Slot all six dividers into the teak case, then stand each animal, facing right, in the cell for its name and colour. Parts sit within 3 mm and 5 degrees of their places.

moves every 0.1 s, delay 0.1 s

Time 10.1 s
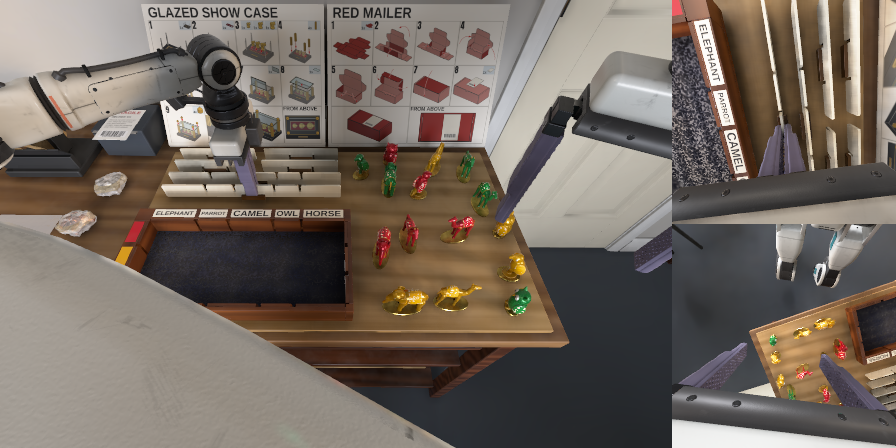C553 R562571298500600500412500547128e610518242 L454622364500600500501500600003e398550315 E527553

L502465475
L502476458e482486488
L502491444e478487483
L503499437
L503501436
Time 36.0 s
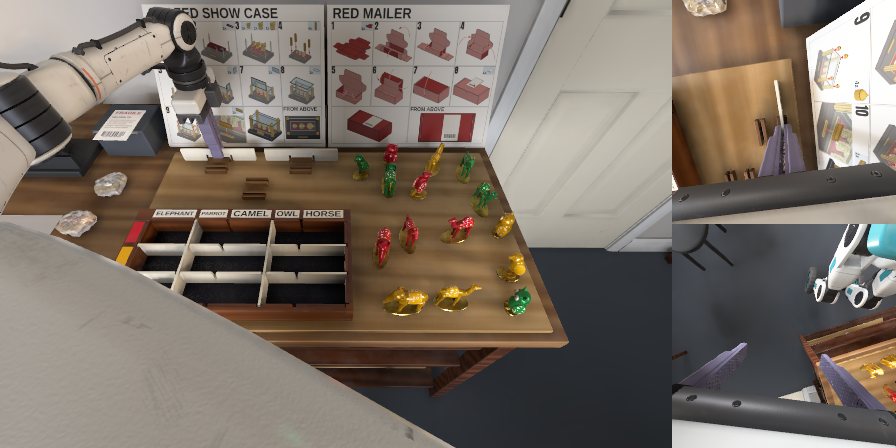C553 R612571244500600500412500547128e623530174 L430624395500600500500500600003e410551322 E527553

L500490500
L500480498
L502470489
L505466478500497500500e474486488
L509477463500485500500
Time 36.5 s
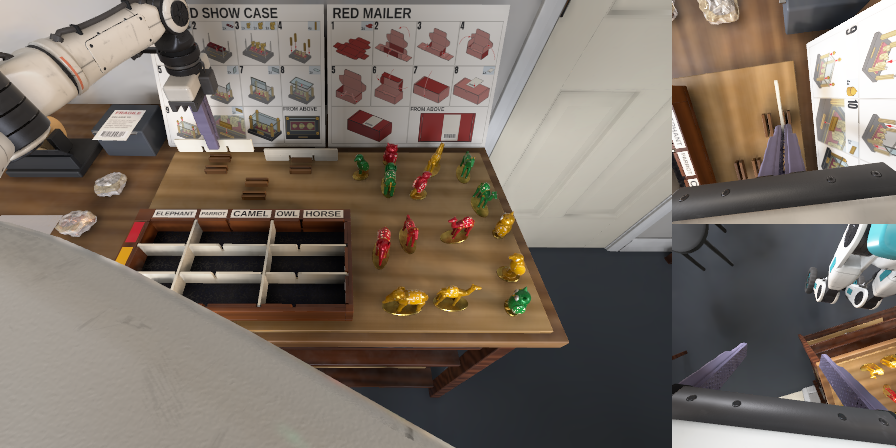C553 R612571244500600500412500547128e623530174 L430614391500600501500499600003e407548321 E527553

L512491452499473500500
L512499448498467499500
L512501449498465499500
L512501449499464499500
L512501450499463499500
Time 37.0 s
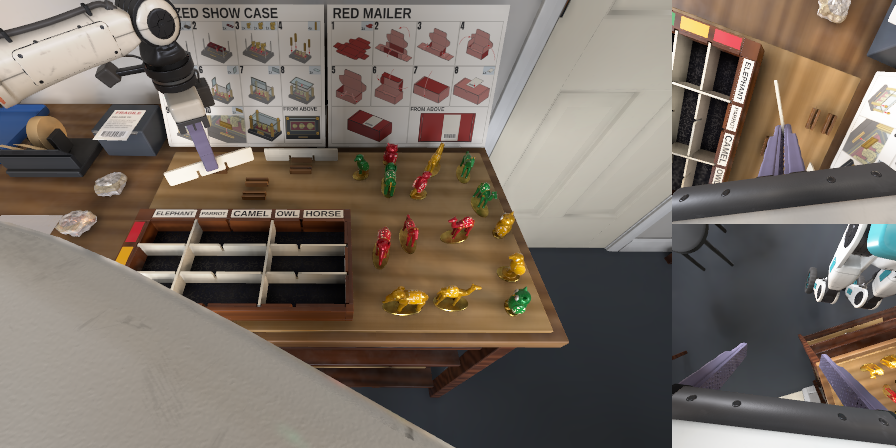C553 R612571244500600500412500547128e623530174 L436609366499600501449499586003e389544309 E527553

L512501450499463499500
L513501450499464499500
L512501450498464499500
L512501451498464499500
L512501452499467499500
